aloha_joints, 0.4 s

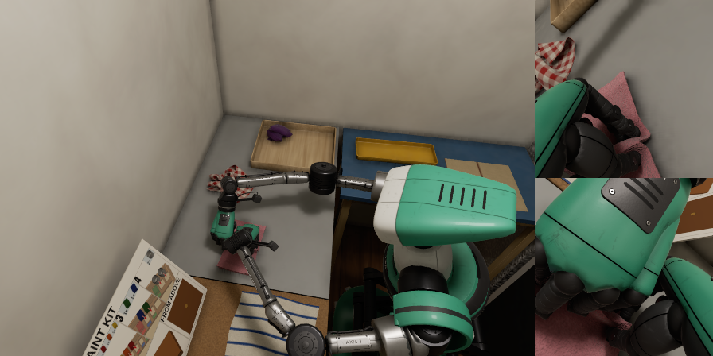R joints 101 13 -71 40 106 -80 -66, 678 -37 820, 0 0 -100, 0 100 0, 12, tips 15 28 125, 24 56 126, 7 54 126, -10 40 66, -22 40 59. L joints 98 21 -74 73 102 -70 -41, 592 -40 820, 0 -1 -100, -2 100 -1, 12, tips 14 -26 125, 24 -51 126, 7 -54 126, -10 -40 66, -21 -39 59. Torso joints 114. Base. Camera 415 575 1861, 14 -67 -73, -98 -20 0
[1.705, 0.362, -1.297, 1.277, 1.772, -1.216, -0.723, 0.12, 0.014, -0.026, 0.125, 0.024, -0.051, 0.126, 0.007, -0.054, 0.126, -0.010, -0.040, 0.066, -0.021, -0.039, 0.059, 1.768, 0.219, -1.245, 0.701, 1.851, -1.398, -1.147, 0.13, 0.015, 0.028, 0.125, 0.024, 0.056, 0.126, 0.007, 0.054, 0.126, -0.010, 0.040, 0.066, -0.022, 0.040, 0.059, 0.114, 0.000, 0.000, 0.000]

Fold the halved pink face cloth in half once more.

[1.700, 0.360, -1.301, 1.269, 1.771, -1.217, -0.729, 0.00, 0.018, -0.065, 0.109, 0.018, -0.033, 0.118, 0.005, -0.039, 0.117, -0.010, -0.040, 0.062, -0.020, -0.040, 0.055, 1.764, 0.212, -1.247, 0.683, 1.849, -1.399, -1.159, 0.00, 0.017, 0.050, 0.118, 0.022, 0.045, 0.122, 0.005, 0.042, 0.121, -0.010, 0.040, 0.064, -0.021, 0.040, 0.057, 0.114, 0.000, 0.000, 0.000]
